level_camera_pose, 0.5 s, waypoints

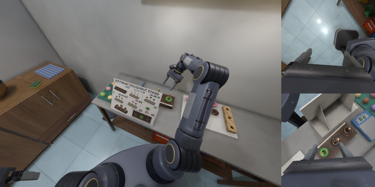R 212 520 532, -43 87 -24, -49 0 87, 73. L -432 444 -20, 0 100 0, 96 0 26, 110. Base. Camera 1530, 0 76 66, 100 0 0
R553630383457587476451500587073 L392611245500600500596500526110 B500500500

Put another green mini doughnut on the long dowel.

R598628362455587478456500590073
